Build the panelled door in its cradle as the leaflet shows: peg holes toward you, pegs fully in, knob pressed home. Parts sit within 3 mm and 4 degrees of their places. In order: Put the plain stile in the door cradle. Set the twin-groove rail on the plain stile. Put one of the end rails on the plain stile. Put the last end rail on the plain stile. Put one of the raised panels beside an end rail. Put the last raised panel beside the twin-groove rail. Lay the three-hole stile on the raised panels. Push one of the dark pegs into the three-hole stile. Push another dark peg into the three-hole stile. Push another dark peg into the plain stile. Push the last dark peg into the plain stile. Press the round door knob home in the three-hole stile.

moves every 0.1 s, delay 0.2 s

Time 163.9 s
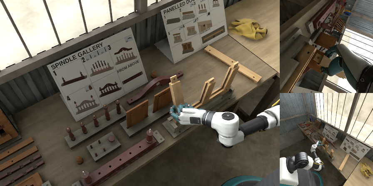C555 R543721393473540588406509467036t515520624i524570625m507570625r490543555l478542550e653706382

R503503501504491505500
R502503500504493504500
R500504500
R499503499501499501500
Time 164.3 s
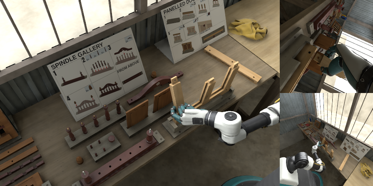C555 R543722393462534586410505458036t515520624i524570625m507570625r490543555l478542550e658704388

R498502500501500501500
R499500500503500502500
R501499499505500504500
R502500497507500505500
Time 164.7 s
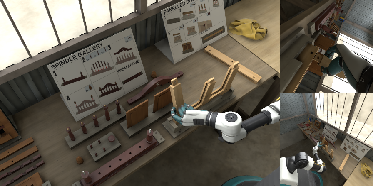C555 R543724394460531586410504456036t515520624i524570625m507570625r490543555l478542550e658704387

R503500496508500505500
R502500496508500505500
R502500496508500505500
R502501496507500505500
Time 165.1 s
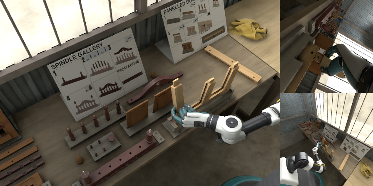C555 R543723393458520588410502457035t515520624i524570625m507570625r490543555l478542550e660705385

R502501496507500505500
R502501496507500505500
R501501496508500504500
R501502495508500505500
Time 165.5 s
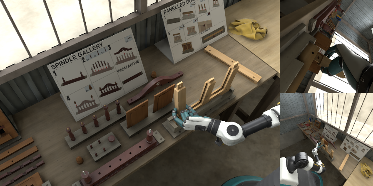C555 R544724392457508590410500457035t514520624i524570625m507570625r490543555l478542550e660705384

R500502494508500505500
R500502495507500504500
R499501496504499503500
R500502498502499502500
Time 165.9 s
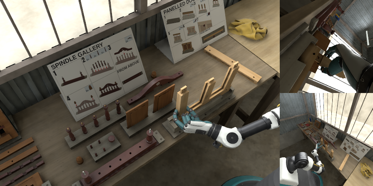C555 R545725390457495590410499457035t515520624i524570625m507570625r490543555l478542550e659706382

R501502499
R501504500
R501505500
R500505499
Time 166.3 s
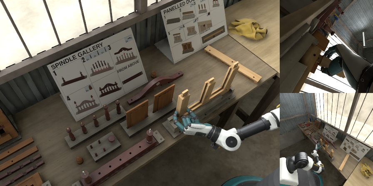C555 R545726389456492590410498456035t514520624i524570625m507570625r490543555l478542550e659706381

R500504499
R500505499
R501505500t504523494
R500504499
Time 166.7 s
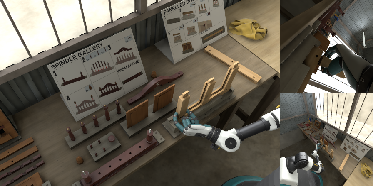C555 R545728390456492590410498456035t514520624i524570625m507570625r490543555l478542550e659707381

R500503499
hold
hold
Rt503520496i499490498m499490497
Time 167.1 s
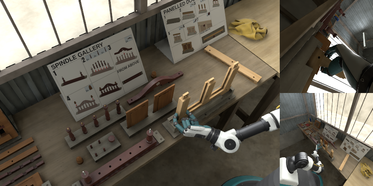C555 R545730390456492590410498456035t515520624i524570625m507570625r490543555l478542550e658707380

Rt501508499i499496499m500496499
Rt500499500i500501500m500501500
Rt500497500i500503500m500503500
Rt500496500i500505500m500505500
Rt501492500i500510500m500511500r500498504l501499503
R500498499t501494500m500509500r500499503
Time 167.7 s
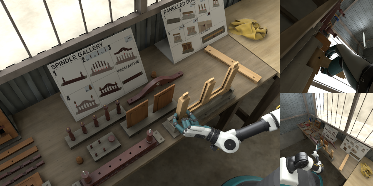C555 R545731390456492590410498456042t514517624i524573625m506573626r490543555l478542550e658707380

Rt500497500m500505500r500498507l501498506
Rr500499504l500499503
Rt500501500
Rr500500502l500500502
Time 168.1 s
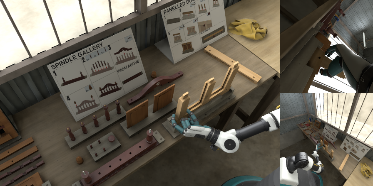C555 R545730390456492590410498456055t515511624i524581625m507582626r490541562l478540556e658707380

hold
Rr500500502
Rr500500502l501500502
Rr500500502
R504498493r500500502
R508498485499501500500
R507495476496502502500
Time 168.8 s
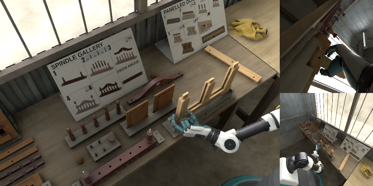C555 R545730389456492590410498456055t515512624i524581625m506581626r490541565l479539559e659707380

R500491471492503504500
R485484471485505507500
R471479475479507510500
R460476483474509512500
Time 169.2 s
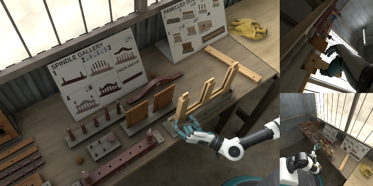C555 R546728379461500592409489461054t515512624i524581625m507581626r490541566l479539559e659710370

R457476492473510512500
R458477500473511511500
R461478506472511510500
R464481510472511509500
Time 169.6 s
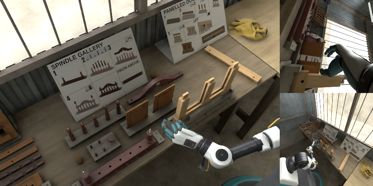C555 R529720375471529591409463483055t515512624i524581625m506581626r490541566l479539559e641710359

R466482513472512508500
R467483514472513507500
R467483515472514506500
R470484515473514505500
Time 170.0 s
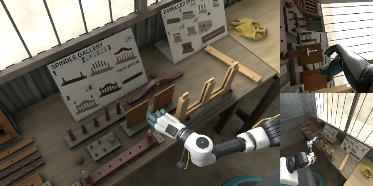C555 R515714380481561577414452516055t515512624i524581625m506581626r490541566l479539559e623703356

R474484516473514504500
R478486517473514503500
R480487517472514502500
R484490517472515501500
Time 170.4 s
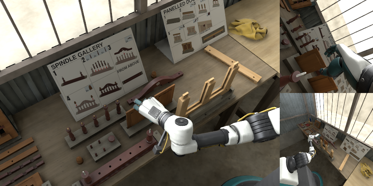C555 R503710385490585551423461550055t515512624i524581625m506581626r490541566l479539559e606692357

R488493517473515500500
R493496514476513499500
R496497511480511498500
R499498508485508498500
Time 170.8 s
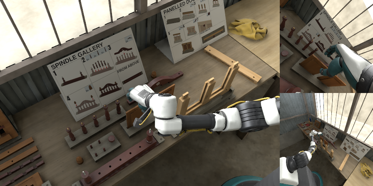C555 R498709391497599517436485575054t515512624i524581625m506581626r490541566l479539559e595680361

R500498505489506499500
R501498502494503500500
hold
R502497500500500500500
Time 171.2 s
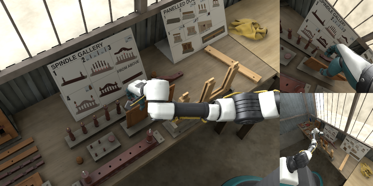C555 R497709393500600500443500582054t515512624i524581625m506581626r490541566l479539559e591674363

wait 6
R502498500
hold
hold
hold
R503506499t500505500i500495500m500494499
R504515499
R504520499t500505500i500495500m500495500
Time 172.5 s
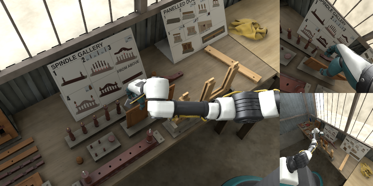C555 R497709393500600500443500582054t515512624i524581625m506581626r490541566l479539559e591675363

R503518500t500504500i500495500m500496500
R503513500t500504500i500495500m500496500
R502507499t500504500m500495500
Rt500504500i500496500m500495500
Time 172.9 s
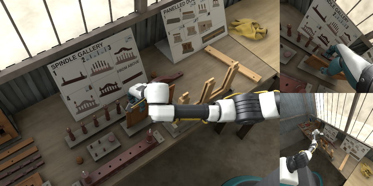C555 R498717393500600500443500582042t515518624i524575625m506574625r490541566l479539559e593677363

R502499499t500504500i500496500m500495500
Rt500504500i500496500m500495500
R502498500t500504500i500496500m500495500
Rt500504500i500496500m500495500
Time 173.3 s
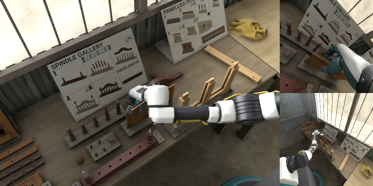C555 R498719393500600500443500582032t515522624i524570625m506568625r490541566l479539559e593677363

Rt500504500i500496500m500495500
Rt500505500i500496500m500495500
Rt500505500i500496500m500495500
Rt500505500i500496500m500495500
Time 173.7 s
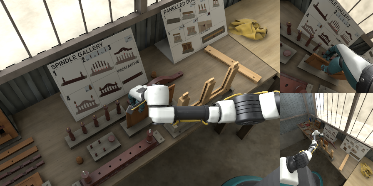C555 R498719393500600500443500582022t515527624i524565625m506562625r490541566l479539559e593677363

Rt499505500i500496500m500495500
Rt499505500i500495500m500495500
Rt500505500i500495500m500495500
Rt500505500i500495500m500495500
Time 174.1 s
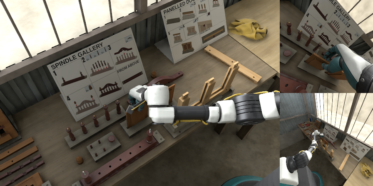C555 R498719393500600500443500582010t515533624i524560625m506556625r490541566l479539559e593677363

Rt500500499i500495500m500500499
Rt500500499i500495500m500500499
R502498499500501500500t500505499i499499500m500497499
Rt501511498i499498499m499494499r500500499l500500499
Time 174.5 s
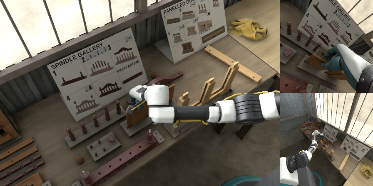C555 R498719393500600500443500582005t515534625i524554626m507554626r490541566l479539559e593677363

Rt501516496i499497498m499492498r500500497l500500497
Rt502516495i499495497m499492496l501500497
R501492499i499494497m499491495r500500497
R501483499500499500500r500500497l501501498
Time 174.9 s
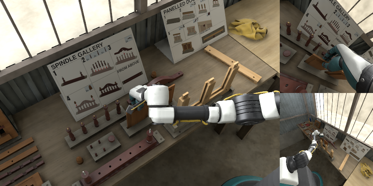C555 R498719393500600500443500582003t515536625i524554625m506554626r490541564l478539557e593677363

R502469498499495500500l500500498
R503459497498491499500
R504451494497484497500t501515495m500491496r500501497l500500498
R506446491496477496500
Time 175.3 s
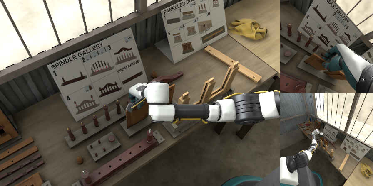C555 R498711393501600499440501580002t515536625i524554625m506553626r490540561l479540555e593676365

R508444490496473497500
R511444489496471498500r500501497l500501498
R514443488497470498500
R516442488498469500500
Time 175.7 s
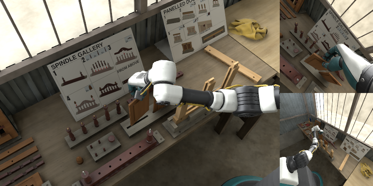C555 R500691389506600496418507557002t515536625i524554625m507553626r490541559l479540553e592672372

R519442487499469501500
R520442486499469502500
R522443485499470503500
R522446485499472504500
